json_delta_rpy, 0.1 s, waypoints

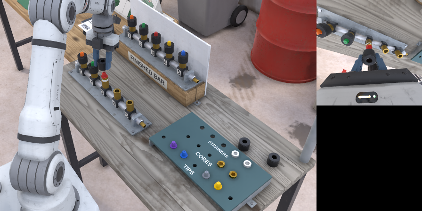R 448 369 165, -18 -11 -98, 51 -86 0, 37. Base. Camera -29 -668 1048, 41 59 -70, 82 -58 -1

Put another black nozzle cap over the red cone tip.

{"arm": {"position": {"x": -0.6, "y": -0.8, "z": -18.6}, "rotation": {"roll": 0.1, "pitch": 0.3, "yaw": -0.9}, "grip": 0.25}, "base": {"forward": 0.6, "left": 0.0, "turn_left": 0.0}}
